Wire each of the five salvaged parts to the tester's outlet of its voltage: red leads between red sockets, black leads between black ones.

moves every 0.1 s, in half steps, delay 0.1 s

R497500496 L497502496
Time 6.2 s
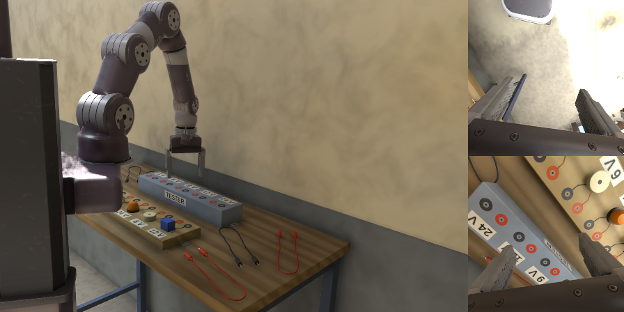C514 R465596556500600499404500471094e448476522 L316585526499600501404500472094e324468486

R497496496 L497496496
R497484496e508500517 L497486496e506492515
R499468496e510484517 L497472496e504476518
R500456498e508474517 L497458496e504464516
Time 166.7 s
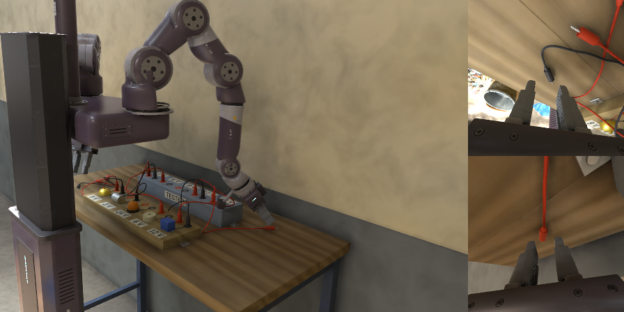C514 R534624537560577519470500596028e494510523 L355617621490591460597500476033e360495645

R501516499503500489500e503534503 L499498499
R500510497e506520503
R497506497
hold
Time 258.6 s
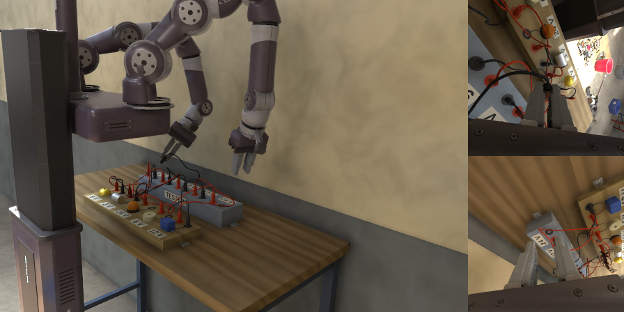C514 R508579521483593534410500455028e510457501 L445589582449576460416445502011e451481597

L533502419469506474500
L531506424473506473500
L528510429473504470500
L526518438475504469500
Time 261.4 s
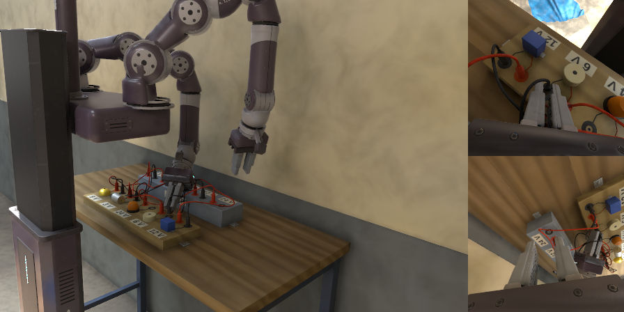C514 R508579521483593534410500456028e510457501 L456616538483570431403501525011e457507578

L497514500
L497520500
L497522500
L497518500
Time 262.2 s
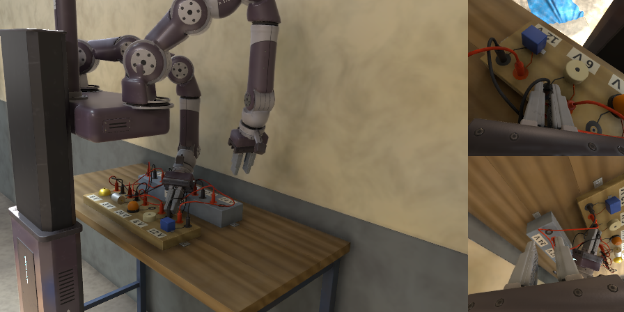C514 R508579521483593534410500455028e510457501 L456619538482569430403501525011e457511579

L497504500
hold
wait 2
L497502500501500499510
L497496503
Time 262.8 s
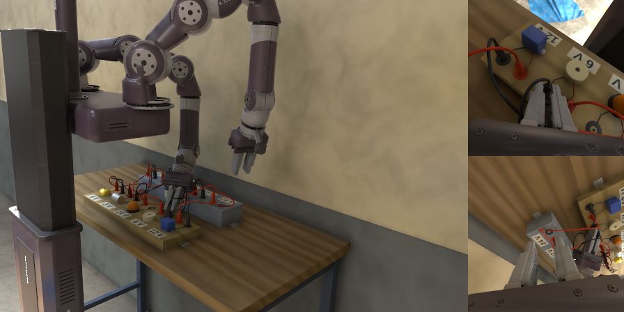C514 R508579521483593534410500455028e510457501 L456619538482570430403501525011e457511578

L500486508
L503474517503500500506
L504456527
L506444531500500500507
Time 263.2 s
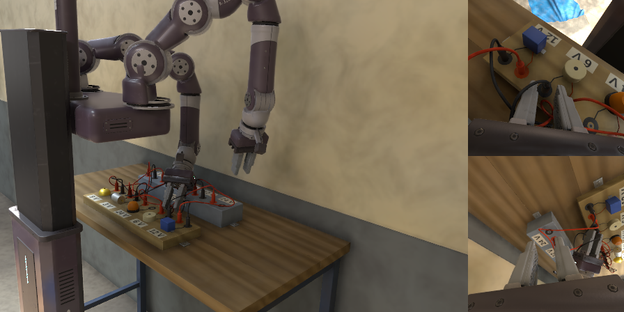C514 R508579521483593534410500455028e510457501 L456616541483571431403501525027e457505581

L503450525500502497500
L500460520503506494500
L499456524509512486500
L500446534511520477500
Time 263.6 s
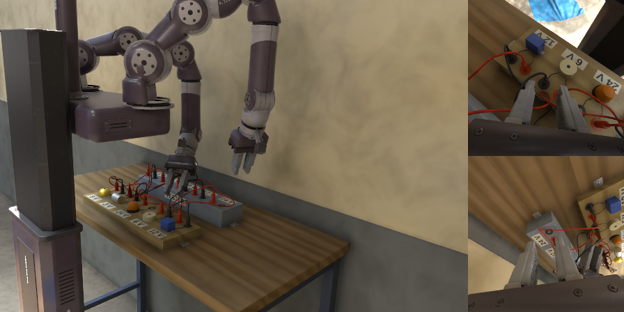C514 R508579522483593534410500455028e510457501 L458605546483573433404504528034e455493584

L499442547514522475500
L497444559516524473500
L496452569516524473500
L494464574516524473500
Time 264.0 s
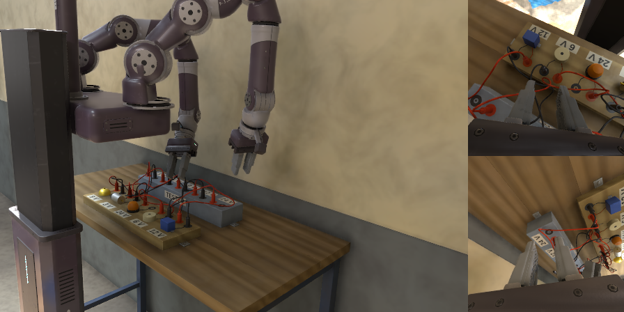C514 R508579521483593534410500455028e510457501 L458595556488581442411517542034e451480587

L496476575516522473500
L496488575516522473500
L496494575516524473500
L496496575517524475500
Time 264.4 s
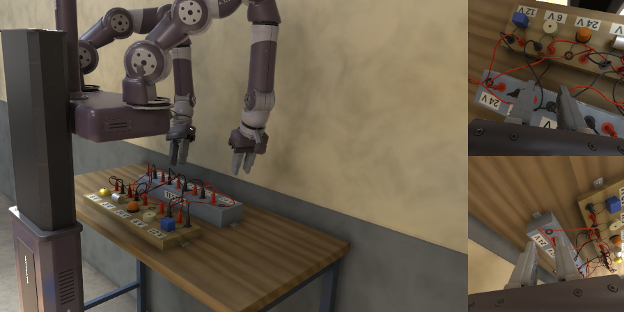C514 R508579521483593534410500455028e510457501 L457589574498589454426529560034e443470596

L496496575518522473500
L496496575517522472500
L493496575516524473500
L493496575516524473500
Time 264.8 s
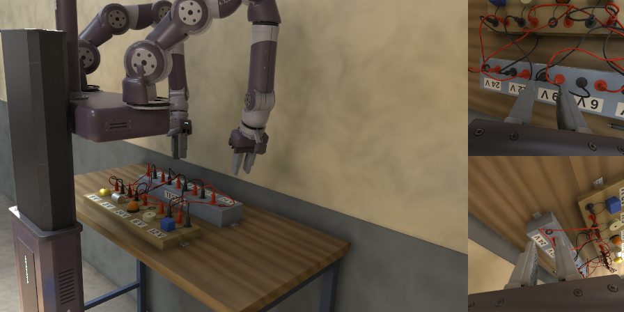C514 R508579521483593534410500455028e510457501 L457588590510593465444535575034e435467603

L496496575517522472500
L494496574517522472500e460500534
L494500574516522473500
L494504574516522473500
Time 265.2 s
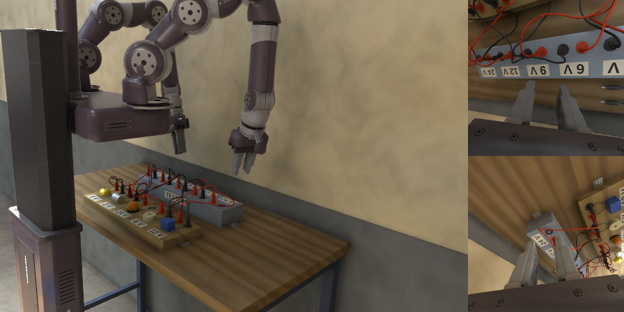C514 R508579521483593534410500455028e510457501 L456587604522593472463535586034e428467609

L493512572517522472500
L493520572517520472500
L493530572516522473500
L493538572517522475500
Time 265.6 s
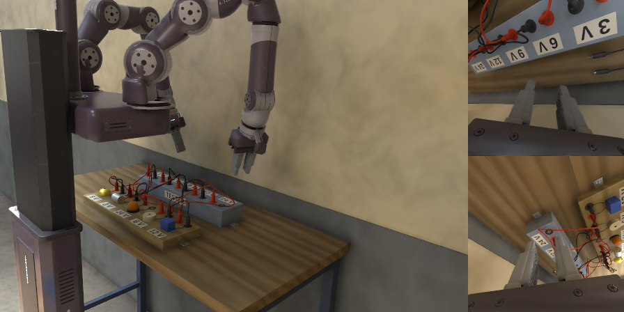C514 R508579521483593534410500455028e510457501 L455591622539589478487529595034e417476619

L493548569517522472500
L493554564517522472500
L493556555517520472500
L493556547517520472500
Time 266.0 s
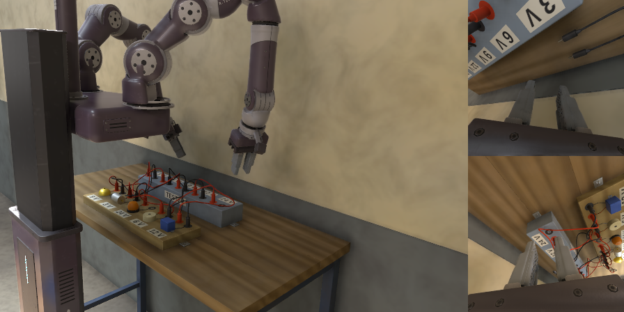C514 R508579522483593534410500455028e510457501 L454602637553583480508519598034e410492627

L493554535517522472500
L494548525516520473500
L496538516513516479500
L497526508509510486500
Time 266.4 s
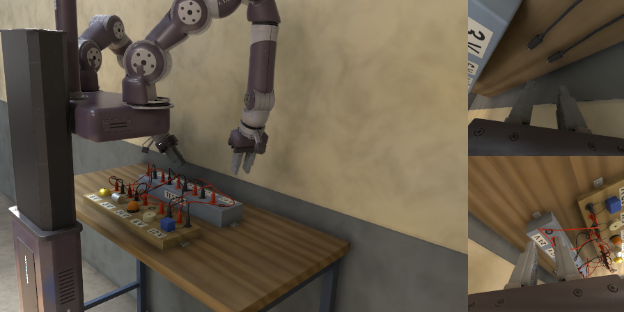C514 R508579522483593534410500455028e510457501 L453613644565573479526504597034e404509631

L497514503504506493500
hold
hold
hold
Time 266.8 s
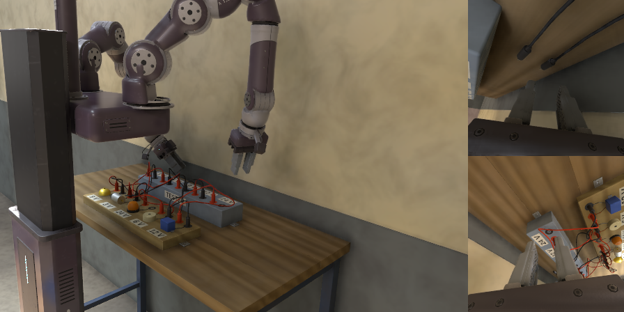C514 R508579522483593534410500455028e510457501 L453616645568571479530500595034e403512631

hold
hold
L500498497
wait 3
L503516497
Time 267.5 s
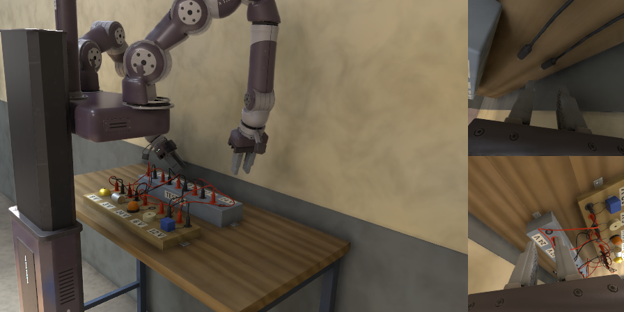C514 R508579522483593534410500455028e510457501 L453616645568571479530500595034e403512631

L507532499501498499500
L510538499
L510538499
L507534499
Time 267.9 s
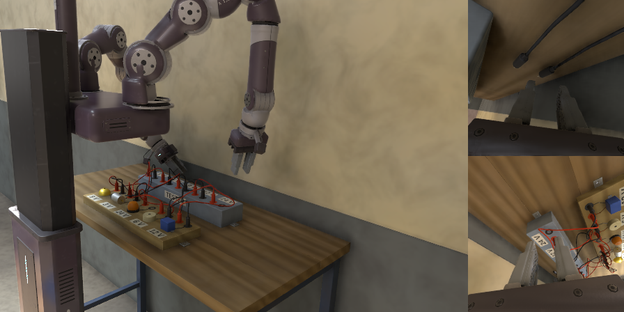C514 R508579522483593534410500455028e510457501 L455621645568570479529500596034e404518631

L504526499
L501518499
L499512499
L499506499
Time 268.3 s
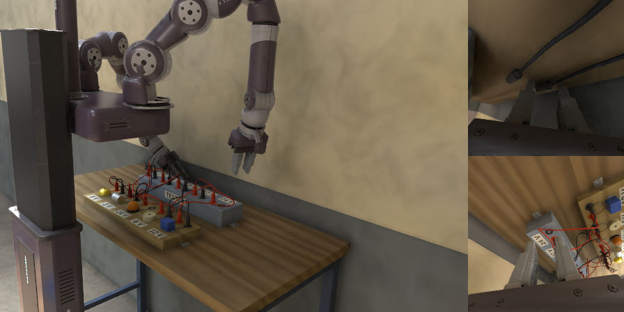C514 R508579522483593534410500455028e510457501 L456628645568570479529500596034e405525630

L499504499501498501500
L499504499501498501466
hold
hold
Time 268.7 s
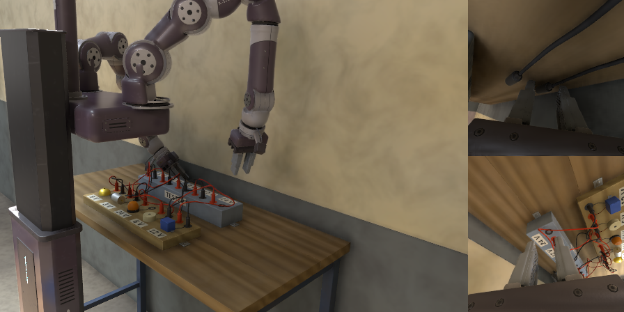C514 R508579521483593534410500455028e510457501 L456628645568570480528500596034e405525630

hold
hold
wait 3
L500492500
L500478500500500503500e508470509
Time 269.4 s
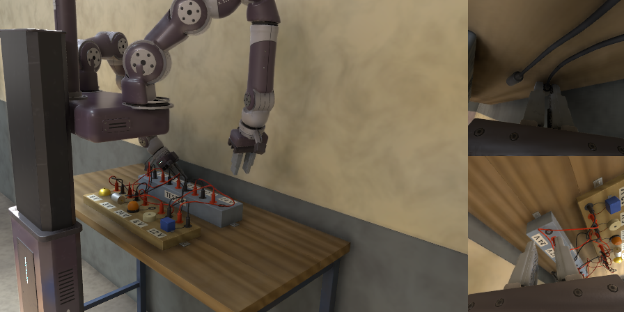C514 R508579521483593534410500455028e510457501 L456628644568570480528500596011e405525630

L500458497494492511500
L499442490490484521500
L499432479487482527500
L497426469486480528500
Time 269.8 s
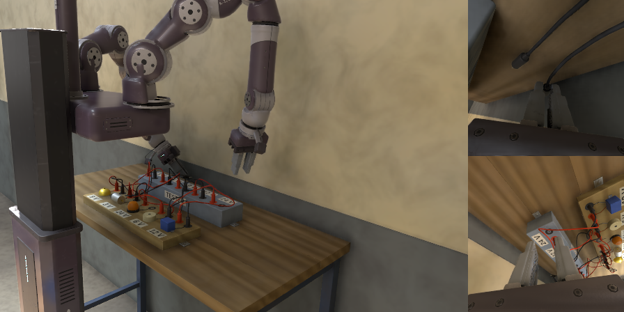C514 R508579522483593534410500455028e510457501 L456619643562577482520506598011e409507630

L496424459484480530500
L493426450484480530500
L493430442484480530500
L492434438484480530500
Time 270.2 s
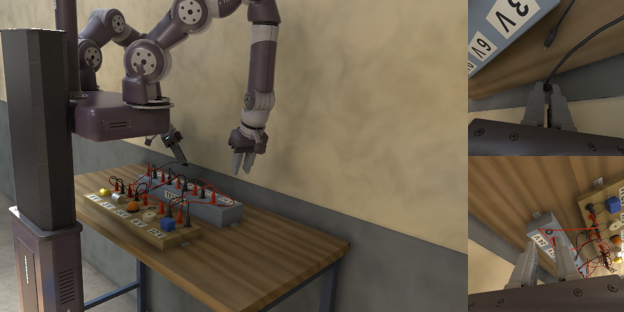C514 R508579522483593534410500455028e510457501 L455603635547587483501519598012e415486623

L492440435484480530500
L492448435483478528500
L489458435483478528500
L489470435484480530500
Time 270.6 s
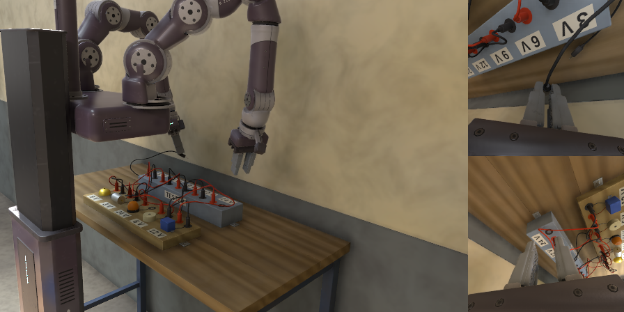C514 R508579521483593534410500455028e510457501 L454591621531593480481527594012e422471616

L489482435484480530500
L487492436484478530500
L487498436484478530500
L486502435484480530500
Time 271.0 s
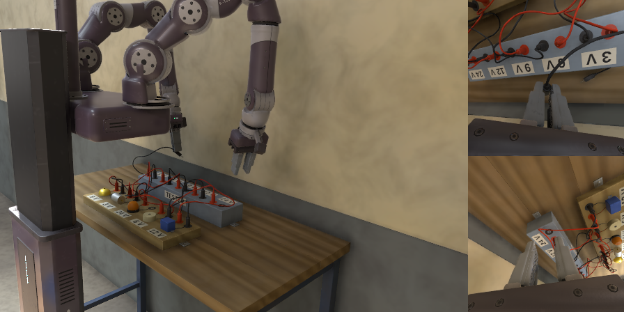C514 R508579521483593534410500455028e510457501 L452588607514595473459530586012e430466610

L486504435486480528500
L487502436486478528500
L487502436486478528500
L487502436486478528500
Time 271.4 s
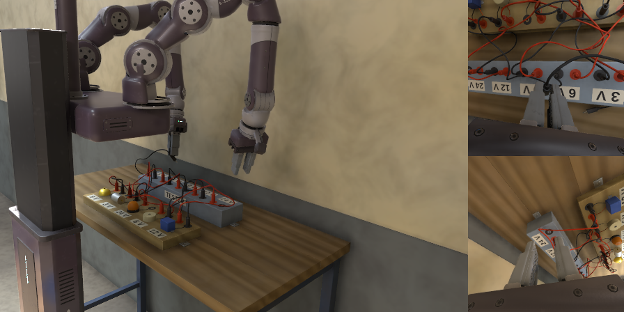C514 R508579521483593534410500455028e510457501 L450589593498593464440528575012e438468605

L486502438486478528500
L485502436486478528500
L487506439486478528500
L486512443486478528500
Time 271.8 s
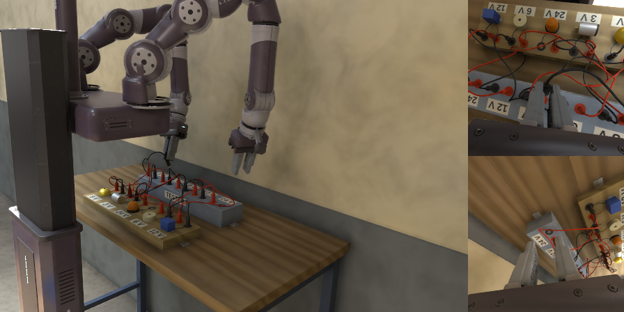C514 R508579521483593534410500455028e510457501 L448590581486588455426521564012e442471601

L487520450484478527500
L489528458484478527500
L490532467486478528500
L492534475487478527500
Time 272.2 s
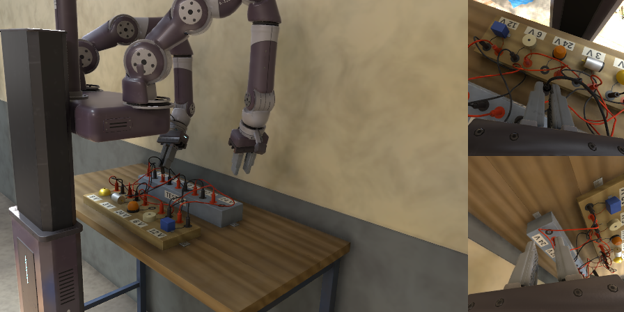C514 R508579521483593534410500456028e510457501 L445594570476579443413509549012e448481599

L494530483490486518500
L494522489494492508500
L494512494
hold
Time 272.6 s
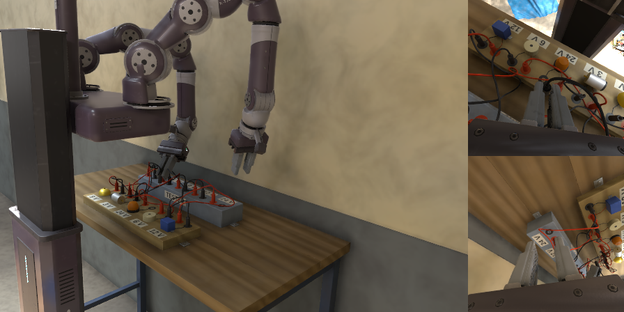C514 R508579522483593534410500455028e510457501 L445601566472570434408499539012e451492600

hold
hold
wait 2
L499498501
L497498503
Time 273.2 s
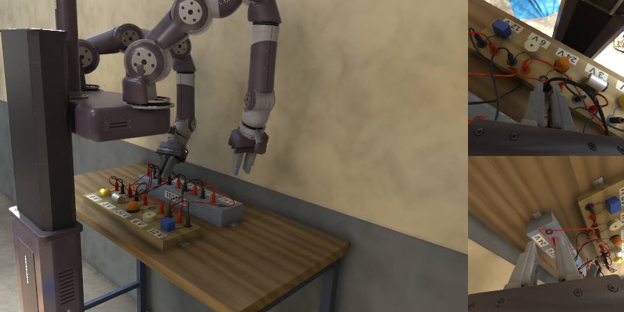C514 R508579521483593534410500455028e510457501 L444601566472570434408499538012e450492600

hold
hold
hold
L490504482499500496500
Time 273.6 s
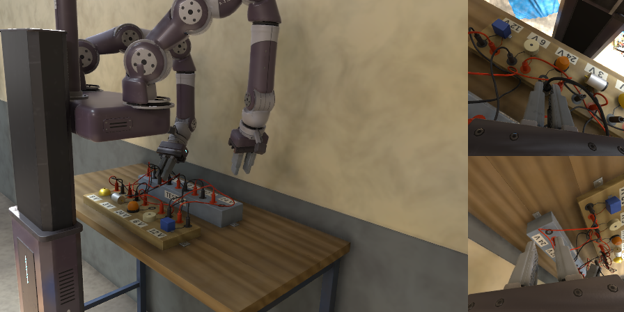C514 R508579521483593534410500455028e510457501 L444601566472570434408499538012e450492600

L485508465497500492500
L483510458497498489500
L482512459497498489500
L480520463
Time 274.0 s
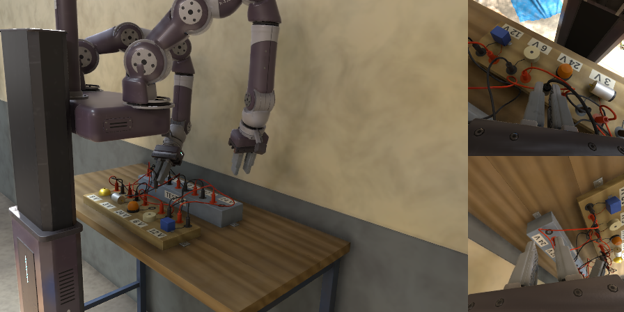C514 R508579521483593534410500455028e510457501 L442603559477571433408505538012e451493597

L484528470
L490532479
L494530489
L496528496
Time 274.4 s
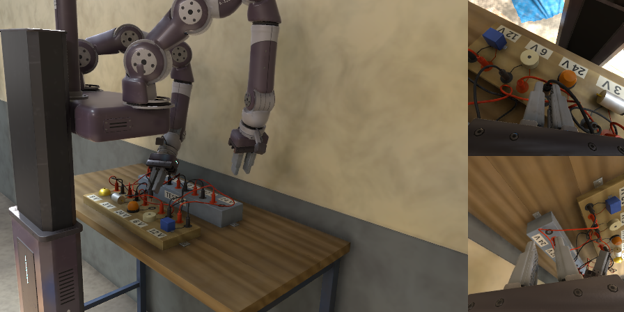C514 R508579521483593534410500455028e510457501 L439610553478571433408507538012e453501593

L496524499
L499516501
L499510504
L500504506
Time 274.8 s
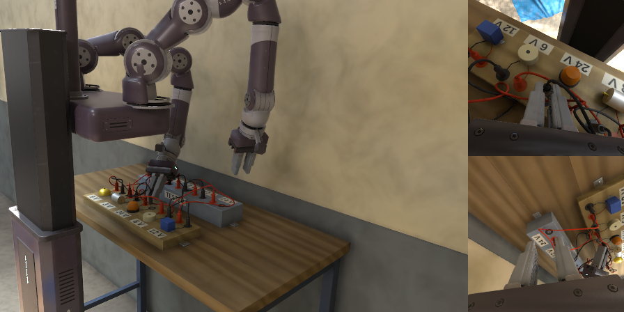C514 R508579521483593534410500455028e510457501 L439614553478571433408507538012e453504593

L500500508
L500498508
L500500506
L499502501
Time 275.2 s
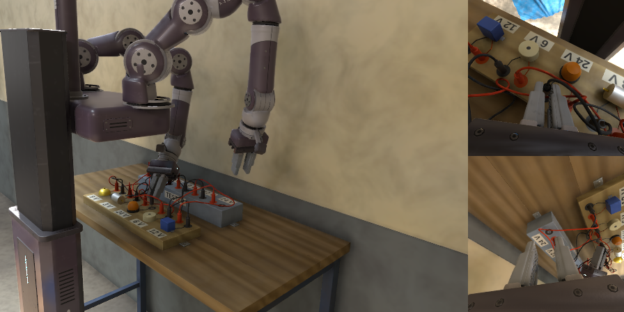C514 R508579521483593534410500455028e510457501 L440615554478571433408507538012e452505594

L497504500
hold
hold
hold
L497508500
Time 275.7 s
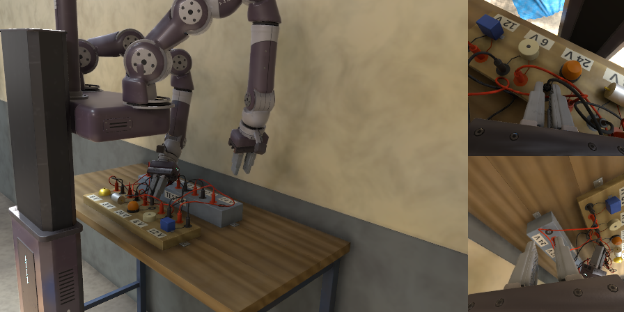C514 R508579521483593534410500455028e510457501 L440615554478571433408507538012e452506594

L497516500
L497520500
L497522500
L497520500
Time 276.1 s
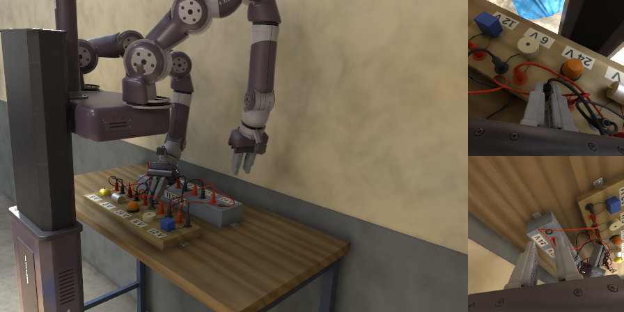C514 R508579521483593534410500455028e510457501 L440617554478570432408507538012e452508595

L499516499
hold
hold
L499510499
L499506499
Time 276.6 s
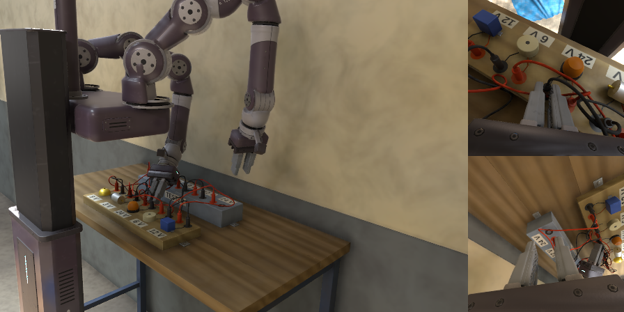C514 R508579521483593534410500455028e510457501 L440618554477569431407507537012e452510595

hold
hold
L499502499503500497510
L499498501
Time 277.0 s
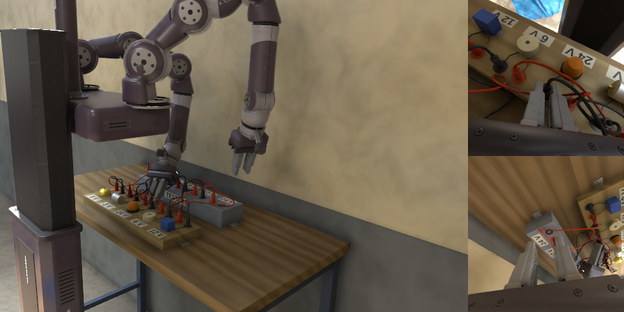C514 R508579521483593534410500455028e510457501 L440618554477570432408507537012e452509595

L500488508
L504472518501500499505
L507456527
L507446530
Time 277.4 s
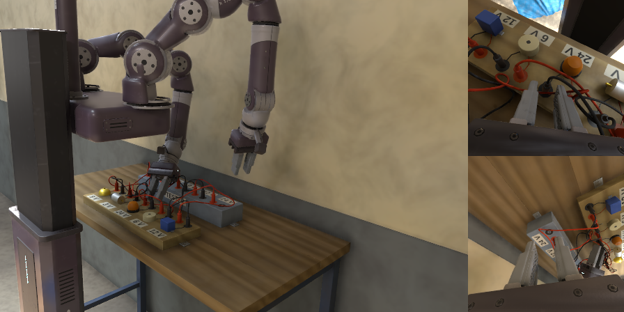C514 R508579521483593534410500455028e510457501 L441615557478571433408507537027e451503597

L503450525501500499500
L499460524504498496500
L493456533510496490500
L490448549518494484500
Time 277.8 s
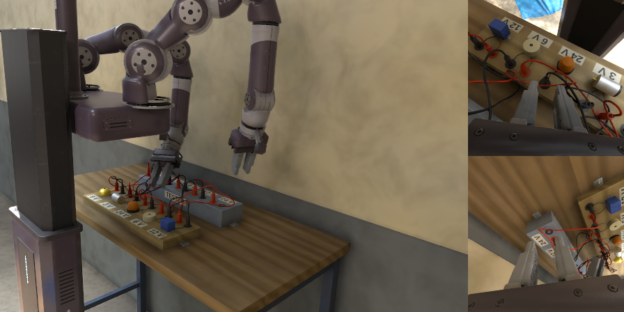C514 R508579521483593534410500455028e510457501 L442606562480572434407508537027e450495600

L484444566521492482500
L483446582521492482500
Re499500499 L481456595521492482500e443432551
L480468602523494483500
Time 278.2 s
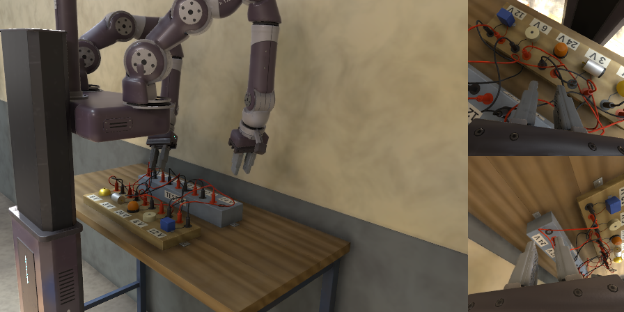C514 R508579521483592534410500455028e510457501 L439594576494583444407515533027e439477607

L479480606523494483500
L479492606523492483500
L479502606523492483500
L479510606524492482500
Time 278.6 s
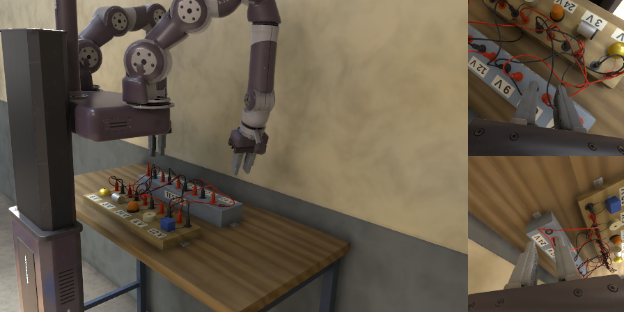C514 R508579522483593534410500455028e510457501 L435589599509590458408523530027e425468618

L479520606524492482500
L480530605524492482500
L481540600523492480500
L481546595523492480500
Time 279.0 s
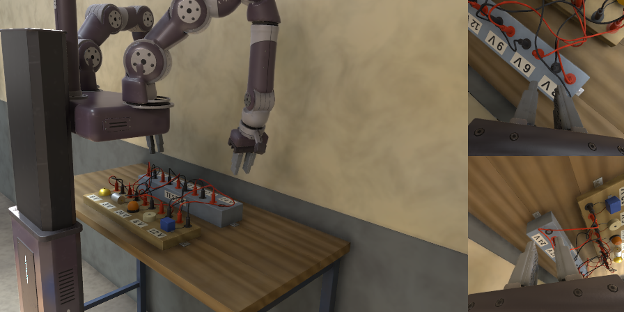C514 R508579522483593534410500455028e510457501 L431594624526594476410532529027e409473628

L483552585524492482500
L486554571524492482500
L487550555524490482500
L490546544524490482500
